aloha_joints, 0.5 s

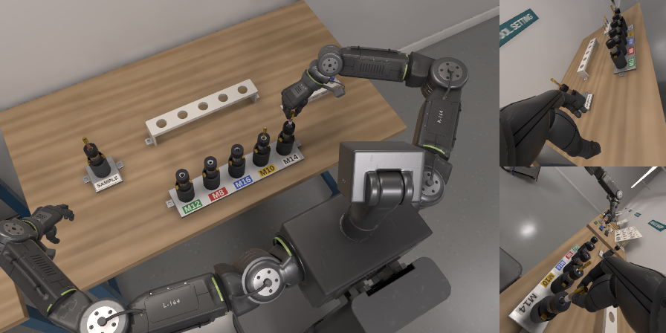R joints 102 54 -103 107 122 -57 -47, 462 -134 220, 0 0 -100, 0 100 0, 2, tips 14 29 105, 13 50 106, 6 37 54, -8 36 48, -18 34 44. L joints 121 86 -126 67 129 -73 -72, 444 564 202, 0 0 -100, -70 71 0, 51, tips 13 -8 105, 20 -71 105, 5 -71 106, -8 -34 56, -18 -33 50. Torso joints 773. Base. Camera -79 367 1284, 38 -26 -89, -48 -87 5
[2.120, 1.497, -2.193, 1.163, 2.247, -1.270, -1.249, 0.63, 0.013, -0.008, 0.105, 0.020, -0.071, 0.105, 0.005, -0.071, 0.106, -0.008, -0.034, 0.056, -0.018, -0.033, 0.050, 1.779, 0.949, -1.793, 1.869, 2.130, -0.995, -0.820, 0.02, 0.014, 0.029, 0.105, 0.013, 0.050, 0.106, 0.006, 0.037, 0.054, -0.008, 0.036, 0.048, -0.018, 0.034, 0.044, 0.773, 0.000, 0.000, 0.000]

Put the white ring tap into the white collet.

[2.120, 1.498, -2.192, 1.164, 2.246, -1.270, -1.249, 0.64, 0.013, -0.007, 0.105, 0.020, -0.071, 0.105, 0.005, -0.072, 0.106, -0.008, -0.034, 0.056, -0.018, -0.033, 0.049, 1.760, 0.951, -1.798, 1.870, 2.116, -0.981, -0.829, 0.00, 0.015, 0.039, 0.102, 0.015, 0.040, 0.103, 0.006, 0.037, 0.054, -0.008, 0.036, 0.048, -0.018, 0.034, 0.044, 0.773, 0.000, 0.000, 0.000]
